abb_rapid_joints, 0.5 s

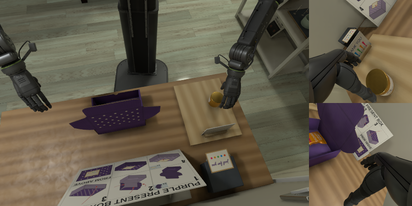R joints 104 68 -118 101 94 -37 -2, 541 -297 1013, 0 0 -100, 84 55 0, 81, tips 13 -10 103, 18 89 104, 3 90 105, -11 90 102, -24 88 86. L joints 84 82 -116 107 49 -27 44, 465 396 894, 0 0 -100, -99 12 0, 78, tips 13 6 105, 18 -85 105, 3 -85 105, -11 -85 103, -23 -83 88. Torso joints 787. Base. Camera 839 91 1636, -41 1 -91, -2 100 2
T_ROB_R: MoveAbsJ [104.5,67.7,-118.5,101.2,94.0,-37.0,-2.4], vmax, fine, tool0;
T_ROB_R: g_MoveTo 80.6;
T_ROB_R: Set_thumb [12.5,-10.4,103.3];
T_ROB_R: Set_index [17.7,89.0,104.3];
T_ROB_R: Set_middle [3.3,89.6,105.3];
T_ROB_R: Set_ring [-10.5,89.9,102.2];
T_ROB_R: Set_little [-23.7,87.9,85.8];
T_ROB_L: MoveAbsJ [83.5,82.1,-116.4,106.9,48.7,-26.9,44.0], vmax, fine, tool0;
T_ROB_L: g_MoveTo 78.1;
T_ROB_L: Set_thumb [12.7,6.2,104.6];
T_ROB_L: Set_index [17.8,-84.5,105.1];
T_ROB_L: Set_middle [3.4,-84.6,105.3];
T_ROB_L: Set_ring [-10.9,-85.1,102.5];
T_ROB_L: Set_little [-23.1,-83.1,88.3];
Set_torso [787.3];
Set_base [0.0,0.0,0.0];

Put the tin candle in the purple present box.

T_ROB_R: MoveAbsJ [104.5,67.7,-118.5,101.3,93.9,-37.0,-2.3], vmax, fine, tool0;
T_ROB_L: MoveAbsJ [73.1,78.4,-114.8,104.8,30.0,-22.9,62.2], vmax, fine, tool0;
T_ROB_L: g_MoveTo 69.2;
T_ROB_L: Set_thumb [12.8,0.4,105.6];
T_ROB_L: Set_index [17.7,-79.4,105.7];
T_ROB_L: Set_middle [3.4,-81.5,105.3];
T_ROB_L: Set_ring [-10.9,-81.1,102.5];
T_ROB_L: Set_little [-23.1,-81.1,89.3];
Set_base [-0.1,0.1,0.0];
